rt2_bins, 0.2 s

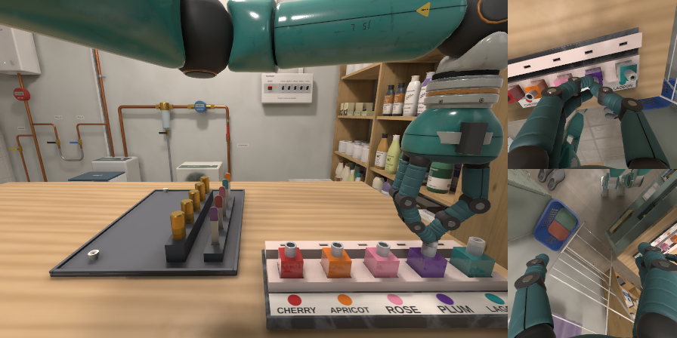R 329 -270 377, 0 0 -100, 0 100 0, 126, tips 0 -75 146, 12 74 147, -12 74 147. L 507 85 97, 0 0 -100, 51 -86 0, 0, tips 0 5 145, 12 -6 146, -12 -6 147. Base. Head 45 14. Camera 174 66 237, 68 69 -25, 71 -70 0

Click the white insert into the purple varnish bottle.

0 128 128 128 128 128 128 0 128 128 128 128 128 128 128 128 128 129 127 123 128 128 128 255 128 124 126 128 132 126 128 132 126 128 128 128 128 128
